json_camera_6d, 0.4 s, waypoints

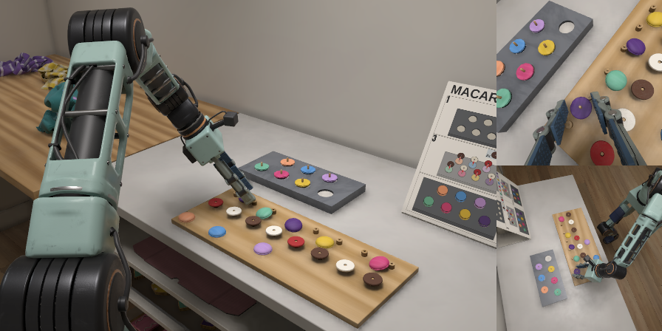R -8 54 1202, 56 71 42, 10 44 -89, 43. Camera 1421, -3 -90 -44
{"arm": {"position": [-0.008, 0.054, 1.202], "rotation": [0.819, -0.545, -0.178, 0.102, 0.444, -0.890], "gripper": 0.043}}

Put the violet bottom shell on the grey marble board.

{"arm": {"position": [-0.008, 0.055, 1.203], "rotation": [0.819, -0.545, -0.178, 0.103, 0.445, -0.890], "gripper": 0.027}}
